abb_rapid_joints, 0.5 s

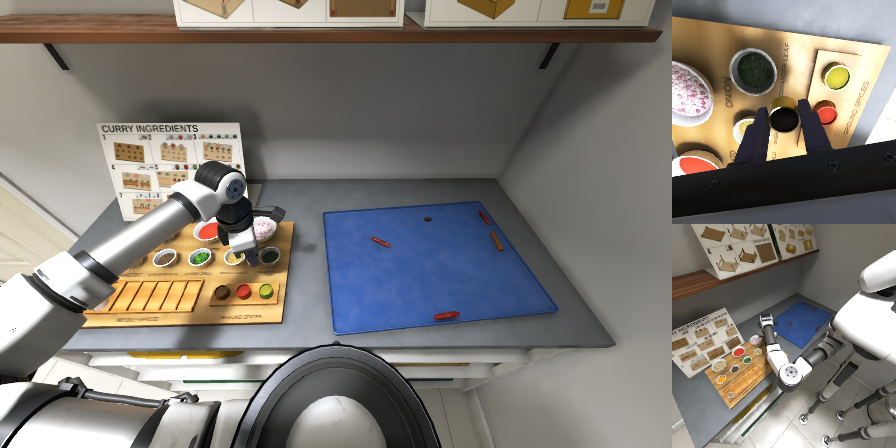R joints -92 96 86 123 83 90 -142, 588 204 101, 0 0 -100, -93 -36 0, 31. Torso joints 663. Base. Head 0 48. Camera 249 0 593, 67 0 -74, 0 -100 0
MoveAbsJ [-92.0,95.6,86.4,123.0,83.4,90.3,-142.5], vmax, fine, tool0;
g_MoveTo 31.0;
Set_torso [663.2];
Set_base [0.0,0.0,0.0];
Set_head [0.0,47.9];

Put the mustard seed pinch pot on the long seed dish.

MoveAbsJ [-98.9,95.9,88.4,109.3,84.3,90.0,-140.5], vmax, fine, tool0;
g_MoveTo 26.5;
Set_base [0.1,0.0,0.0];
Set_head [-0.1,47.9];
